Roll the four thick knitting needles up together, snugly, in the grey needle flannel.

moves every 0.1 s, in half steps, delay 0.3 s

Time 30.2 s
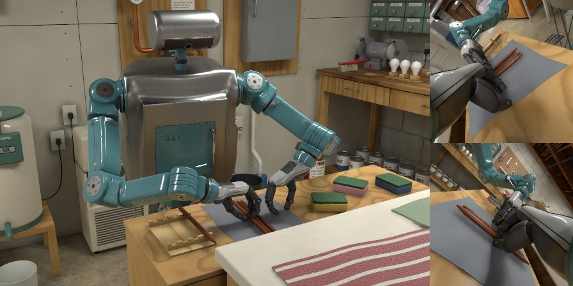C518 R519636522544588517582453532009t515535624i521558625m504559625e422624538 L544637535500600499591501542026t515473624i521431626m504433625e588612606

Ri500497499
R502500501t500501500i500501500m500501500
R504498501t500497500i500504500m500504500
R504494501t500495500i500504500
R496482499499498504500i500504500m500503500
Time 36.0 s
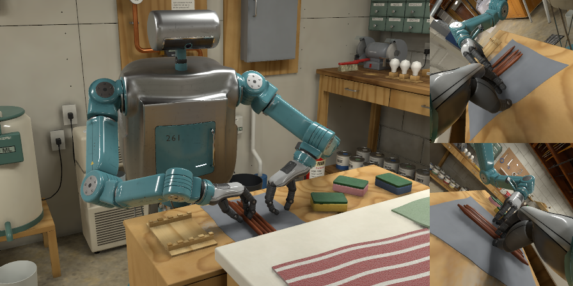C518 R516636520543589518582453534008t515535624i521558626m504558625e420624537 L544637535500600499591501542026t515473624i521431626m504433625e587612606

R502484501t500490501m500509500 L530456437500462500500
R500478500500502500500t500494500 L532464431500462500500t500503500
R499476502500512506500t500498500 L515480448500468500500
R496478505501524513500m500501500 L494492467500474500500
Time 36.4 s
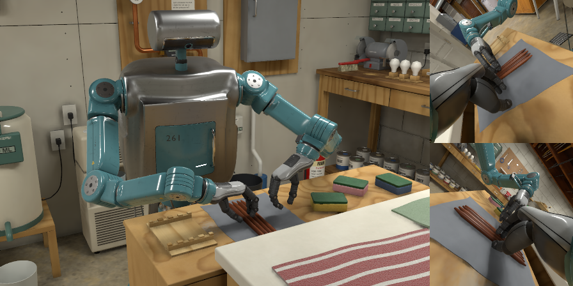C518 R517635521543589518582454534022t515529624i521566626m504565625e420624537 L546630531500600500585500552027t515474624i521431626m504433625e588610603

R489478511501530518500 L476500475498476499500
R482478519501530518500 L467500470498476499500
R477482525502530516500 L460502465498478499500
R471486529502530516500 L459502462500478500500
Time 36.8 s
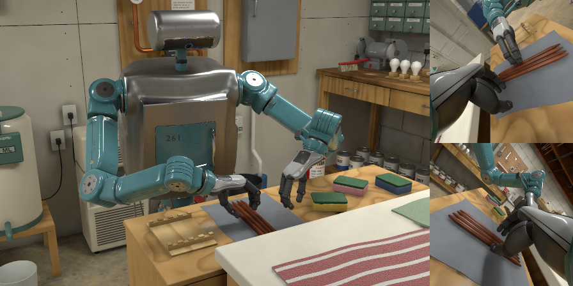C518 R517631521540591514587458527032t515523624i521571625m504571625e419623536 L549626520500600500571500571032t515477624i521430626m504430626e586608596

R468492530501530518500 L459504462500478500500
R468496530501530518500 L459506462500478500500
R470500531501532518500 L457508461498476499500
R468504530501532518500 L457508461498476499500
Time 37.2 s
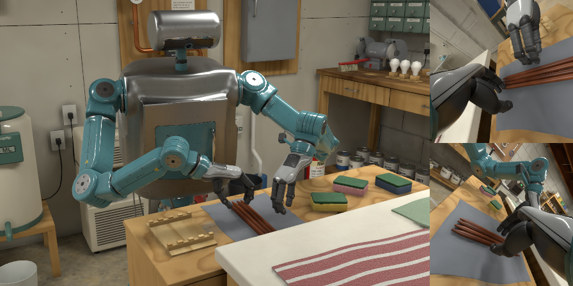C518 R512627526531595507595469506032t515523624i521571625m504571625e414623536 L541626513500600500558500582032t515477624i521430626m504430626e582609590

R469508529501530518500 L459508462500478500500
R469512529501530518500 L461512463500478500500
R474516528501530518500 L461516463500476500500
R474522526501530518500 L461518463498476499500
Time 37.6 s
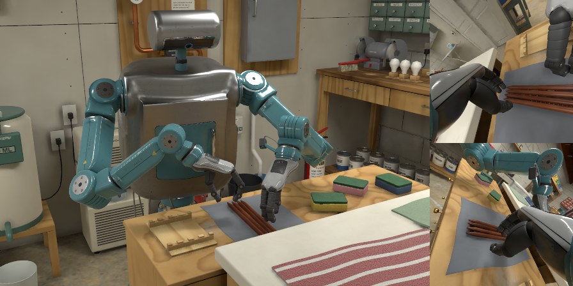C518 R505627532519598502597481484032t515523624i521571625m504571625e412624537 L533627505500600500543500590032t515477624i521430626m504430626e574611582

R478528523501530518500 L462524465498478499500
R482530519500528515500 L467530470498480499500
R488530513500518511500 L477532478500486500500
R493526508 L486530488
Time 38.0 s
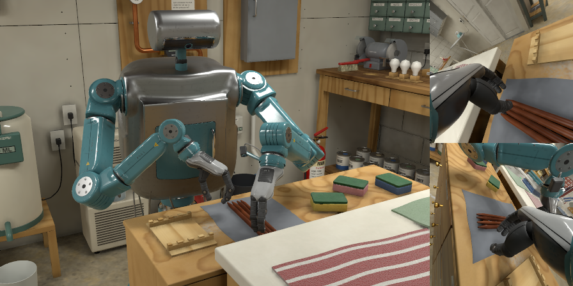C518 R498631538507600500592494462032t515523624i521571625m504571625e414626539 L524630497500600500527500596032t515477624i521430626m504430626e566612576

R497518503 L494522493
R499510502 L498512499
L500506500
hold
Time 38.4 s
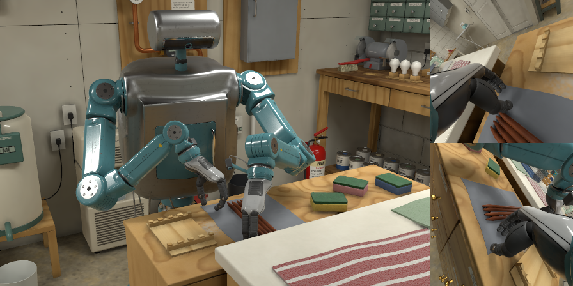C518 R495637540499600500586501450032t515523624i521571625m504571625e415629542 L519637492500600501517499599032t515477624i521430626m504430626e560614573

hold
Rt500502500i500497500m500497500 L499506502t500497500i500503500m500502500
R501504498t500505500i500495500m500495500 Lt500495500i500505500m500505500
R503506497 L500508504t500495500
R506506496t500504500i500495500m500495500 L501508507t500495500i500505500m500505500
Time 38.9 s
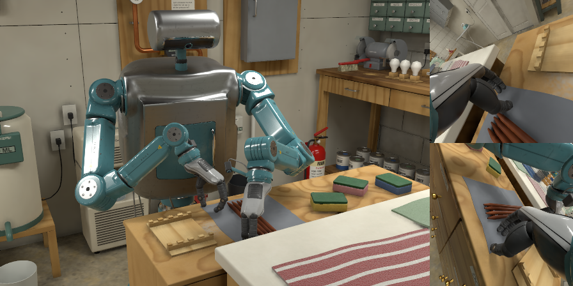C518 R495638541499600500587500450032t515523624i521571625m504570625e414629542 L519638491500600500517500599031t515477624i521431625m504431625e559614573

R506506496t500504500i500495500m500495500 L501508507t500495500i500505500m500505500
R506506496t500504500i500495500m500495500 L501508507t500496500i500505500m500505500
R504506495t500504500i500495500m500495500 Lt500495500i500505500m500505500
R503506497t500504500i500495500m500495500 L502510505t500495500i500505500m500505500
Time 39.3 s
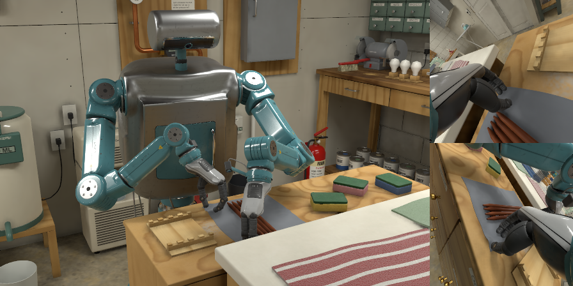C518 R496638540500600500587500450022t515528624i521565625m504564625e414629542 L519638492500600499517501599021t515472624i521436625m504436625e559614574

R505506498t500504500i500494500m500495500 L502510505t500495500i500505500m500505500
R506508496t500504500i500494500m500495500 L501510507t500494500i500506500m500505500
R506506496t500505500i500494500m500495500 L503508508t500494500i500506500m500505500
R503506497t500505500i500494500m500495500 Lt500493500i500506500m500505500
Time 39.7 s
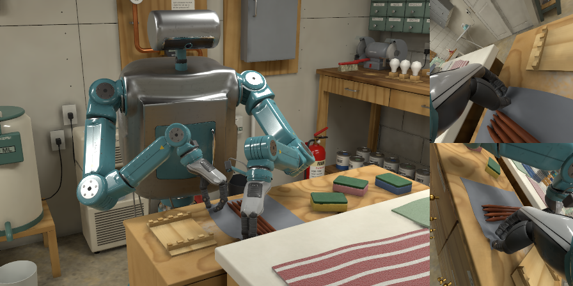C518 R497638540500600500587500450012t515532624i521560626m504558625e415629542 L519637493500600499517501598011t515468625i521441626m505443625e560615574

R503508497t500505500i500493499m500495500 L502510505t500493499i500506499m500505500
Rt500505500i500493499m500494500 Lt500492499i500506498m500505500
R501506498t500506500i500494499m500495500 L504508501i500504499m500502500
Rt501506498i500494498m500497498 Lt501489496i499507497m500502498
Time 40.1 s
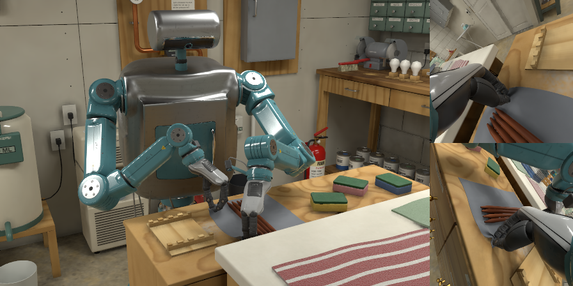C518 R498637539500600500587500450001t515537625i521554626m504552626e416628542 L519637494500600500517500598000t515463625i521448626m505448626e560615575

Rt501516495i499489496m501494497 Lt502481493i499513495m500505497
Rt502523491i498486494m501492496 L502508501t503476490i498516493m500507496
Rt502524491i498485494m501491496 L502508501
L502508501500500500500
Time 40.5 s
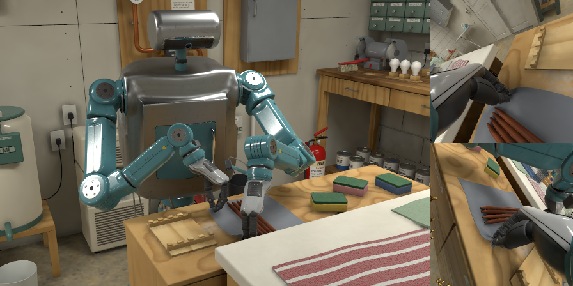C518 R498637539500600500587500450000t515537625i521550625m503550626e417628542 L519637494500600500517500598000t515461625i521448626m504450625e560615575

Li494513494
Rt504523491m501491496
hold
Li497515493
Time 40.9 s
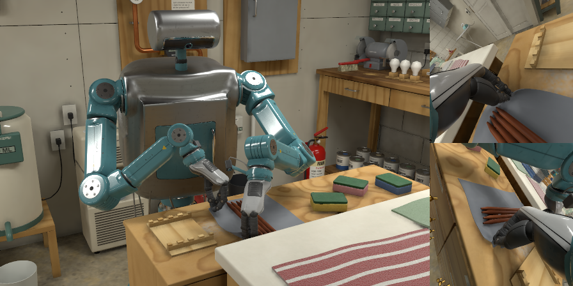C518 R498638539500600500587500450000t513539625i521543623m504549626e417628542 L519638494500600500517500598000t516460625i526451625m504454624e561615575

hold
hold
Li495514494
hold
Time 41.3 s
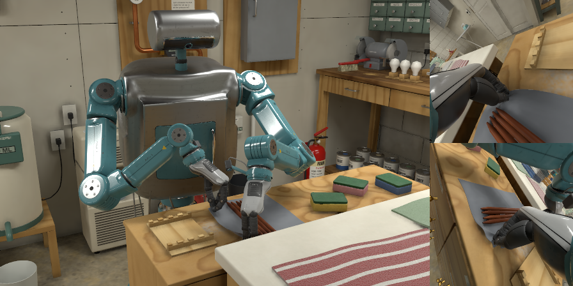C518 R498638539500600500587500450000t513539625i521544623m503549626e417628542 L519638494500600499517501598000t514459625i523450625m504453624e561615575

hold
Li493512495
hold
hold
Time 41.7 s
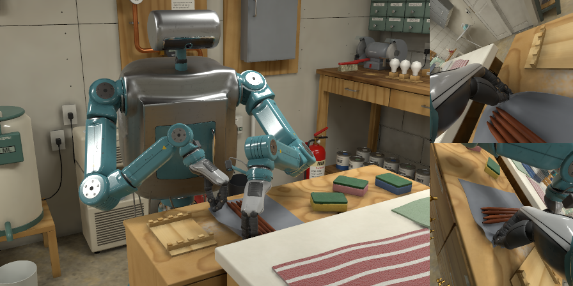C518 R498638539500600500587500450000t513539625i521544623m503549626e417628542 L519638494500600499517501598000t515458624i527452625m504455623e561615575

hold
Li494513494
hold
hold
hold
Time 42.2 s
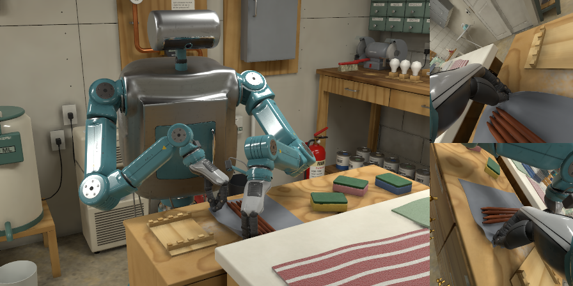C518 R498638539500600500587500450000t513539625i521544623m503549626e417628542 L519638494500600499517500598000t514458624i525451625m504455623e561615575

hold
Li494512495
hold
hold
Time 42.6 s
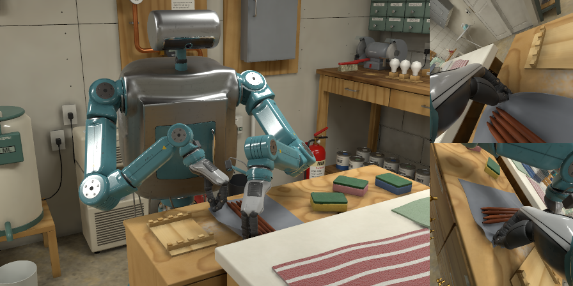C518 R498638539500600500587500450000t513539625i521544623m503549626e417628542 L519638494500600499517501598000t514459624i526452625m504455623e561615575

hold
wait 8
R504490501499486502500 L504494501499514502500
R507474503498472506500 L506482502498530506500
R517470505498464506500e517462462 L510474502495536507500
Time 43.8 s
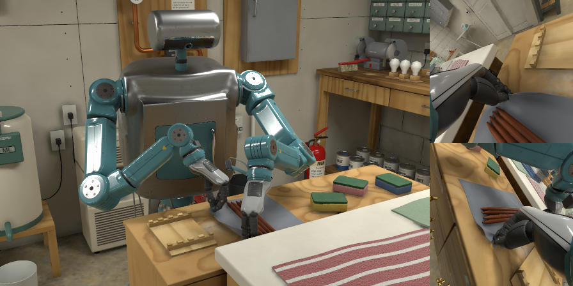C518 R498638539500600500587500450000t513539625i521544623m503549626e417628542 L519638494500600499517500598000t514458624i526452625m504455623e561615575

R522476509499464508500e518452455 L512476503495536507500
R524486510499464508500e517450457 L515482506495536507500
R528490511500464506500e519454464 L519488507496536505500
R528494511501464507500e523464475 L520492508496536505500
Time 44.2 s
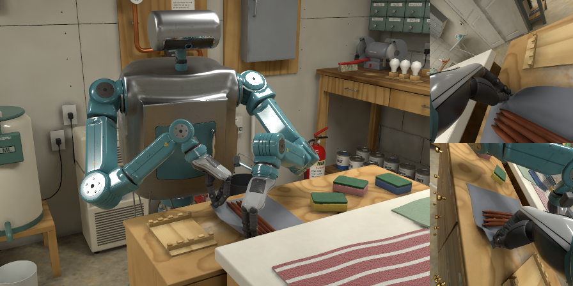C518 R500634539497600498594502465000t513539625i521544623m503548626e419624537 L520635495497600498533503594000t514458624i526452625m504455623e564614576

R528496511501464507500 L520494508495536507500
R526500510501464507500 L520498508493536506500t503479492
R527502509501466507500 L520500508493534506500
R525504508501466509500 L519502507494534504500
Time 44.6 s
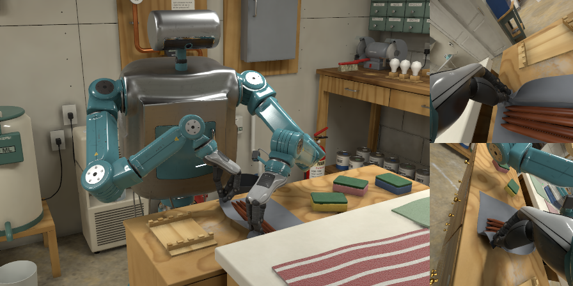C518 R505631541492600496599508491000t513539625i521544623m503548626e423615530 L523632496493600496557507582000t514458624i526452625m504455623e568611577

R524502510501464509500 L516504509492536503500
R522504509503464508500 L518506509492536503500
R523504507503466508500 L519506507492536503500
R521504506503466508500 L517504507492534503500
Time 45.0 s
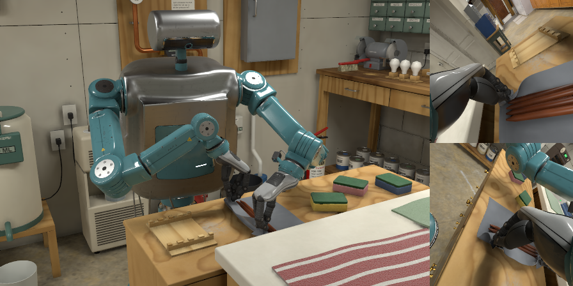C518 R511631543487599494598514516000t513539625i521544623m503548626e430610528 L527631498487599494575514565000t514457624i526452625m504455623e571610579

R519502507503466510500 L513504505490534504500
R515504506503466510500e533470498 L510504506490536503500
R514504503503464510500e531460493 L509504506490536503500m501505498
R510502502505466509500e529456492 L507504505490534503500
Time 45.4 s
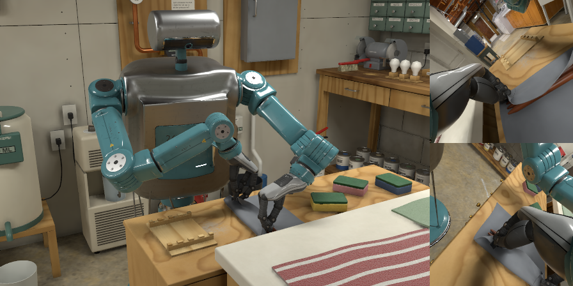C518 R515632545483598492589519541000t513539625i521544623m503549626e438607528 L531632499483598492589519542000t514453623i526453625m504453624e571609578

R507500503505468509500e528460494 L506502502490532503500
R504500501502480505500e519474497 L502500501495520502500
L500500500498508499500
hold
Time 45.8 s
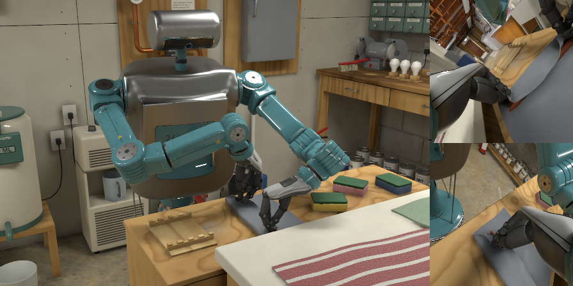C518 R518633546478597490574524563000t513539625i521544623m503549626e445599528 L532633500478597489596524517000t514453623i526453625m504453624e570606575

hold
hold
R503502499 L502502501
R504502501t504514495i500500499m501499498e503490497 L504504501t502493496i495506497m500498499
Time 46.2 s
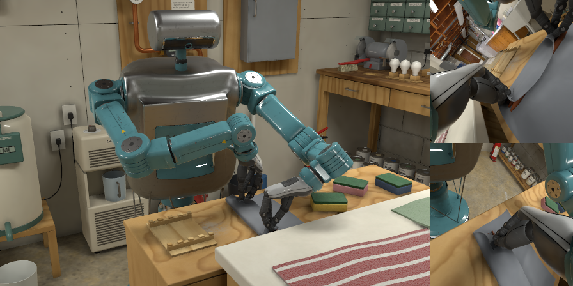C518 R518633546477597488568525569000t513539625i521544623m503549626e447596527 L533633500476597489597524507000t514453623i526453625m504453624e569605573

R507502503t503497498i501514502m501512499e504482495 L507502503t502510500i497492501m500490501
R507498503t502486500i502525503m501517500e506480496 L509498504t502518501i497481501m500480501
R511492504t502482500i501520501m500520500e509482499 L510492506t504519502i498476501m500483502
R510488506503498499500i499514500m500512500e510480497 L511488504501502498500t503521501i498481499m500487500
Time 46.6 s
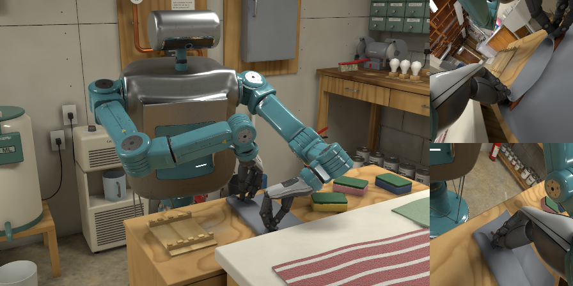C518 R519633546477597488568525569000t513540625i521546624m504550626e447595527 L533633501477597489597524507000t513454623i524452625m504451624e569605573

R510482508507490492500t500494500e502480494 L516482504504510491500t500510501i499491499m500494500
R511476511510482485500e495480491 L522476504507518483500
R520480525512478481500e500480494 L540478507507522477500
R529490540513478479500e509482499 L560490511508524475500t500499500i500501500
